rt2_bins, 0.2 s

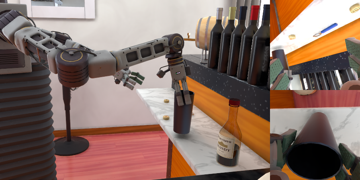R 619 -626 977, 21 -17 -96, 62 79 -1, 80. L 648 -228 948, 53 -73 -43, 81 58 1, 112. Camera -88 -1406 1290, 50 83 -26, 86 -51 2

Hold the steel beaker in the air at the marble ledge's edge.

0 128 128 131 128 128 128 95 128 128 128 128 128 128 0
